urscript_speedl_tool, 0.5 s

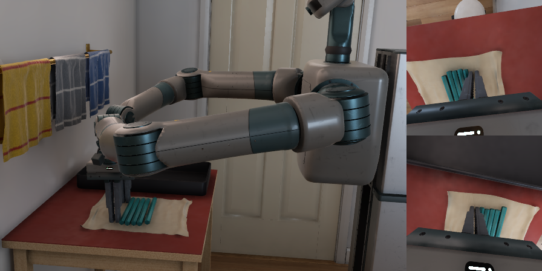R -225 526 1344, 5 100 0, 100 -5 -5, 4. L -231 526 1198, 5 100 0, -100 5 5, 6. Base. Camera 539, 1 23 97, 100 -3 0

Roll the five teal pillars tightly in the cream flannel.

speedl(in_tool([0.000, 0.011, 0.000, 0.00, 0.00, 0.00]), a=5) # right
rq_move(212) # right
speedl(in_tool([0.000, -0.009, 0.000, 0.00, 0.00, 0.00]), a=5) # left
rq_move(214) # left
set_base([0.000, 0.000, 0.000])
